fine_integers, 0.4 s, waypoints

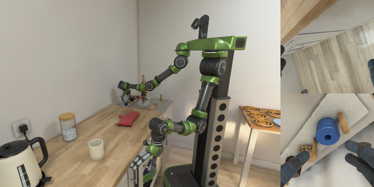R 560 -674 938, 8 -40 -91, 98 20 0, 55, tips 0 -37 145, 12 36 147, -12 36 146. L 583 463 936, 61 29 -74, -66 -32 -68, 126, tips 0 75 145, 12 -74 147, -12 -74 147. Base. Camera 703 1064 1513, -17 -94 -28, -98 18 -1
56019,-67398,93839,17642,21647,-3761,5523,0,-3666,14530,1151,3567,14663,-1152,3567,14650,58291,46310,93565,-20882,13090,-5120,12610,0,7517,14543,1152,-7408,14653,-1151,-7409,14653,0,0,0

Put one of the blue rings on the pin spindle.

56191,-67204,89767,17627,21655,-3744,5487,0,-3630,14608,1151,3485,14684,-1151,3601,14647,58286,46345,93556,-20889,13089,-5126,12610,0,7520,14542,1151,-7410,14652,-1152,-7410,14652,-13,-10,0
